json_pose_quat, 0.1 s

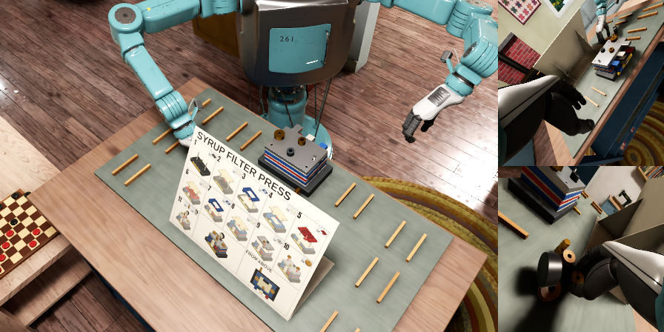R 540 -324 30, 0 0 -100, 79 62 0, 24, tips 15 27 124, 24 66 125, 6 65 125. L 620 219 210, 0 0 -100, -41 91 0, 34, tips 15 -22 124, 21 -71 125, 4 -71 125. Base. Camera 1297 -248 1012, -61 3 -79, 10 99 -3
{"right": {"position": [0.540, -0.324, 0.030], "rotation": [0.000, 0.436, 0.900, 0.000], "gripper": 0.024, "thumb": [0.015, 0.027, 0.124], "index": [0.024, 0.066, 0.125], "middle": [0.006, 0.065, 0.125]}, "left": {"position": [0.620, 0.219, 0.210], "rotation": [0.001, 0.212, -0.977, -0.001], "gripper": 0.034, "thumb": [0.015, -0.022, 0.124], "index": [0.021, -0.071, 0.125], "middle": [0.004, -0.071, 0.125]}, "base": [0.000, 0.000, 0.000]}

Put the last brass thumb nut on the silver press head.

{"right": {"position": [0.540, -0.324, 0.031], "gripper": 0.009, "thumb": [0.016, 0.040, 0.121], "index": [0.023, 0.061, 0.124], "middle": [0.006, 0.059, 0.122]}}
